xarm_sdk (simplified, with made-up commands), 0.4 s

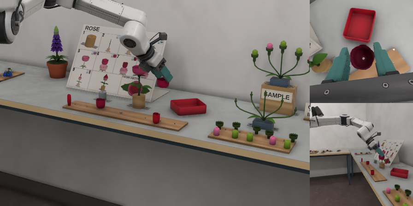R 839 -403 926, 50 -44 -74, -66 -75 0, 45. Camera -987 -633 1424, 94 13 -31, 15 -99 3
arm.set_servo_cartesian([839.0, -403.2, 925.9, -179.8, -42.1, -41.5])
arm.set_gripper_position(408)

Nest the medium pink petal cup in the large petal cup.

arm.set_servo_cartesian([915.6, -363.1, 972.7, -179.8, -42.0, -39.6])
arm.set_gripper_position(406)
